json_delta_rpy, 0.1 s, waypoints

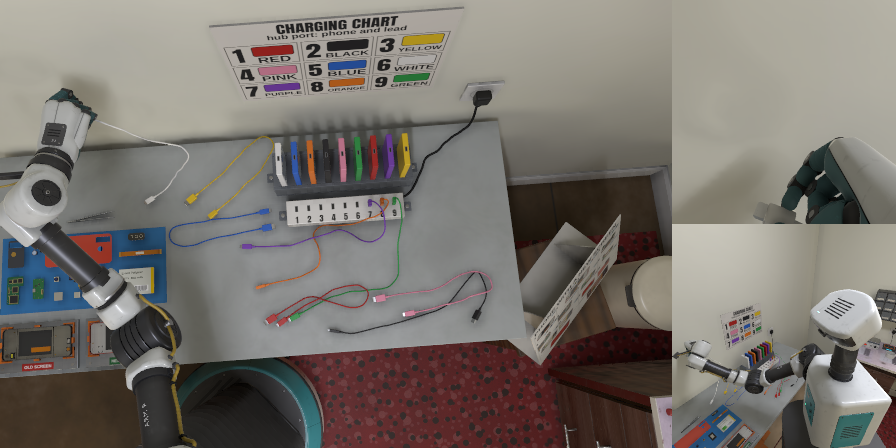R 655 -465 1181, 37 -34 -87, 52 -69 50, 5, tips 19 32 107, 18 59 108, 6 45 62, -10 43 56, -22 42 51. Base. Camera 48 -548 2091, 12 -11 -99, -72 -70 -1

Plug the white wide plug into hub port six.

{"arm": {"position": {"x": -17.8, "y": -7.3, "z": 87.5}, "rotation": {"roll": -4.9, "pitch": 4.3, "yaw": -3.6}, "grip": 0.00, "thumb": {"thumb_x": -1.0, "thumb_y": 4.0, "thumb_z": -2.0}, "index": {"index_x": 1.0, "index_y": -5.0, "index_z": -3.0}, "middle": {"middle_x": 0.0, "middle_y": -0.8, "middle_z": 0.5}, "ring": {"ring_x": -0.3, "ring_y": -0.2, "ring_z": 0.2}, "little": {"little_x": 0.4, "little_y": 0.0, "little_z": 0.0}}, "base": {"forward": -0.2, "left": -0.3, "turn_left": 0.0}}
